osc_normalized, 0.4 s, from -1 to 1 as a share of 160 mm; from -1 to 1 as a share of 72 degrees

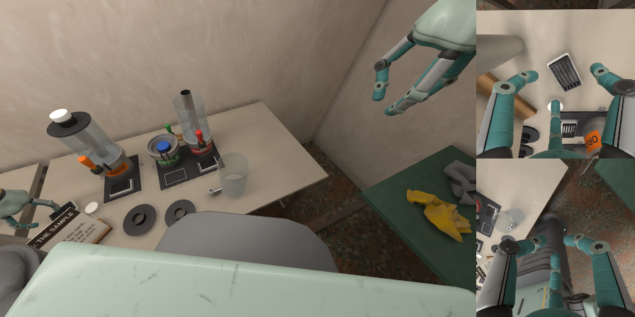R 383 -251 1353, 0 0 -100, -82 -58 0, 32, tips 0 -24 147, 21 12 146, -21 12 146. L 210 777 909, 0 0 -100, 51 86 0, 83, tips 0 68 147, 35 -20 150, -35 -20 150. Base. Camera 97 10 1527, 59 6 -81, 10 -100 0

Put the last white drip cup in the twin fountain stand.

[0.000, 0.000, 0.000, 0.000, 0.000, 0.000, 0.55, 0.000, 0.000, 0.000, 0.000, 0.000, 0.000, 0.000, 0.000, 0.000, 0.000, 0.000, 0.000, 0.000, 0.000, 0.000, 0.03, 0.000, 0.043, 0.000, -0.064, 0.040, -0.008, 0.069, 0.042, -0.008, 0.000, 0.000, 0.000]
